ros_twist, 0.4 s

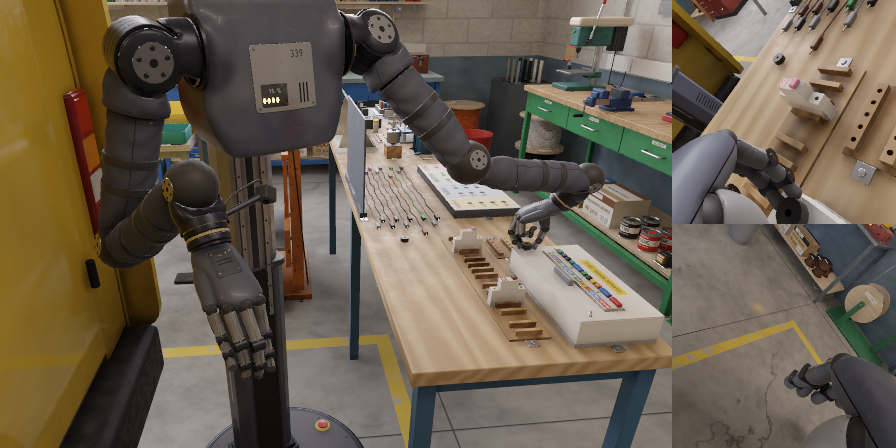R 404 -231 242, 0 0 -100, 100 0 0, 96, tips 15 -12 123, 21 106 124, 4 106 125, -13 107 122, -28 104 102. L 258 617 90, 0 0 -100, 85 53 0, 19, tips 15 -30 125, 25 -64 126, 6 -64 126, -10 -40 66, -21 -39 60. Base. Camera 926 -438 664, -75 51 -41, 56 83 0

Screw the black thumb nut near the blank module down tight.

right_twist: {linear: {x: 0.000, y: 0.000, z: 0.000}, angular: {x: 0.00, y: 0.00, z: 0.00}}
right_gripper: {position: 0.096}
right_thumb: {thumb_x: 0.000, thumb_y: 0.000, thumb_z: 0.000}
right_index: {index_x: 0.000, index_y: 0.000, index_z: 0.000}
right_middle: {middle_x: 0.000, middle_y: 0.000, middle_z: 0.000}
right_ring: {ring_x: 0.000, ring_y: 0.000, ring_z: 0.000}
right_little: {little_x: 0.000, little_y: 0.000, little_z: 0.000}
left_twist: {linear: {x: -0.002, y: 0.003, z: -0.002}, angular: {x: 0.00, y: 0.00, z: -1.73}}
left_gripper: {position: 0.002}
left_thumb: {thumb_x: 0.005, thumb_y: -0.028, thumb_z: -0.014}
left_index: {index_x: -0.004, index_y: 0.005, index_z: -0.004}
left_middle: {middle_x: -0.002, middle_y: 0.013, middle_z: -0.009}
left_ring: {ring_x: 0.000, ring_y: 0.000, ring_z: -0.007}
left_little: {little_x: 0.001, little_y: 0.000, little_z: -0.006}
cmd_vel: {linear: {x: 0.000, y: 0.000}, angular: {z: 0.000}}
